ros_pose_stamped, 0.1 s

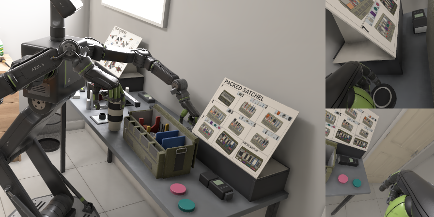R 421 -351 368, 17 3 -98, 97 17 17, 45, tips 15 6 124, 15 87 125, 6 44 74, -10 40 66, -21 39 60. L 625 196 89, -8 -24 -97, -97 24 2, 31, tips 15 -15 124, 15 -78 125, 6 -44 65, -10 -41 58, -21 -40 52. Base. Camera 803 -1346 814, -18 91 -38, 96 25 12
right_pose: {position: {x: 0.4210, y: -0.3512, z: 0.3679}, orientation: {x: 0.642, y: 0.762, z: 0.068, w: 0.055}}
right_gripper: {position: 0.0447}
right_thumb: {thumb_x: 0.0148, thumb_y: 0.0057, thumb_z: 0.1244}
right_index: {index_x: 0.0151, index_y: 0.0872, index_z: 0.1252}
right_middle: {middle_x: 0.0064, middle_y: 0.0436, middle_z: 0.0744}
right_ring: {ring_x: -0.0102, ring_y: 0.0404, ring_z: 0.0657}
right_little: {little_x: -0.0211, little_y: 0.0388, little_z: 0.0599}
left_pose: {position: {x: 0.6252, y: 0.1955, z: 0.0891}, orientation: {x: 0.612, y: -0.780, z: 0.071, w: 0.109}}
left_gripper: {position: 0.0306}
left_thumb: {thumb_x: 0.0150, thumb_y: -0.0153, thumb_z: 0.1243}
left_index: {index_x: 0.0146, index_y: -0.0781, index_z: 0.1253}
left_middle: {middle_x: 0.0062, middle_y: -0.0437, middle_z: 0.0648}
left_ring: {ring_x: -0.0099, ring_y: -0.0409, ring_z: 0.0577}
left_little: {little_x: -0.0214, little_y: -0.0403, little_z: 0.0523}
base: {forward: 0.0000, left: 0.0000, turn_left: 0.000}

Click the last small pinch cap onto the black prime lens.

right_pose: {position: {x: 0.4211, y: -0.3511, z: 0.3678}, orientation: {x: 0.642, y: 0.762, z: 0.068, w: 0.054}}
right_gripper: {position: 0.0451}
right_thumb: {thumb_x: 0.0148, thumb_y: 0.0053, thumb_z: 0.1244}
right_middle: {middle_x: 0.0065, middle_y: 0.0436, middle_z: 0.0737}
right_ring: {ring_x: -0.0103, ring_y: 0.0405, ring_z: 0.0651}
right_little: {little_x: -0.0215, little_y: 0.0387, little_z: 0.0600}
left_pose: {position: {x: 0.6140, y: 0.2055, z: 0.1220}, orientation: {x: 0.611, y: -0.780, z: 0.070, w: 0.112}}
left_gripper: {position: 0.0156}
left_thumb: {thumb_x: 0.0162, thumb_y: -0.0387, thumb_z: 0.1193}
left_index: {index_x: 0.0173, index_y: -0.0544, index_z: 0.1204}
left_middle: {middle_x: 0.0062, middle_y: -0.0447, middle_z: 0.0628}
left_ring: {ring_x: -0.0100, ring_y: -0.0413, ring_z: 0.0570}
left_little: {little_x: -0.0214, little_y: -0.0413, little_z: 0.0514}
base: {forward: 0.0001, left: -0.0002, turn_left: 0.000}
